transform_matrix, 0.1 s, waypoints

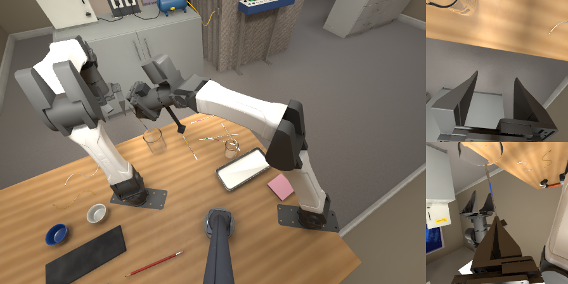R 263 294 1035, 2 90 -43, -100 -1 -7, 1. L 320 450 952, 1 2 -100, -55 84 1, 75. Camera -90 9 1453, 55 7 -83, 12 -99 0
right matrix: 0.067 -0.998 0.019 0.263 -0.427 -0.012 0.904 0.294 -0.902 -0.069 -0.427 1.035; gripper: 0.001
left matrix: -0.835 -0.550 0.010 0.320 -0.549 0.835 0.022 0.450 -0.021 0.013 -1.000 0.952; gripper: 0.075

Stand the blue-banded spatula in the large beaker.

right matrix: 0.067 -0.998 0.018 0.264 -0.432 -0.013 0.902 0.293 -0.899 -0.068 -0.432 0.971; gripper: 0.000
left matrix: -0.839 -0.545 0.011 0.320 -0.544 0.839 0.023 0.450 -0.022 0.013 -1.000 0.952
